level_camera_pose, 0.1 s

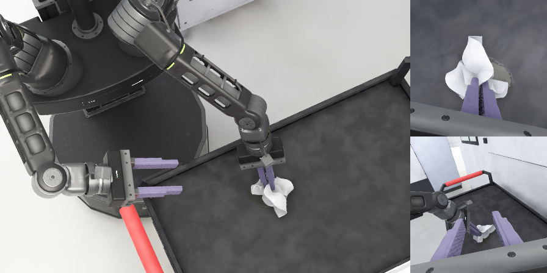R -135 1375 499, 92 38 15, 16 0 -99, 49. L 83 1667 579, 18 92 -36, -98 16 -9, 4. Camera 2539, -4 92 39, 100 5 0
R466844375592538515516500401049 L521917395518592464402516491004

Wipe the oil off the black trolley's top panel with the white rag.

R466844375591538515516500401049 L524918396519592465402517492005
